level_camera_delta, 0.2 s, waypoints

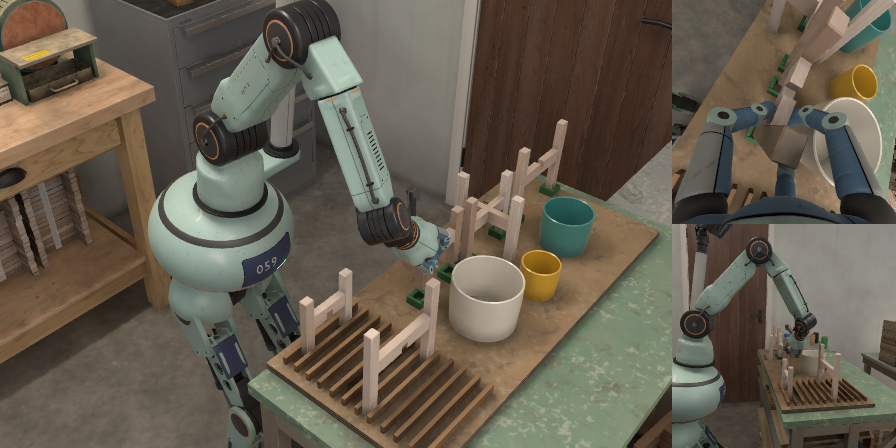R 189 977 1192, 45 71 54, 76 2 -66, 9, tips 0 -19 145, 6 7 142, -6 7 141. Base. Camera 1118, 0 61 80, 100 1 0

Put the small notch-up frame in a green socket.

R499513500500500500491t500518491i488488490m512488490 B500500500
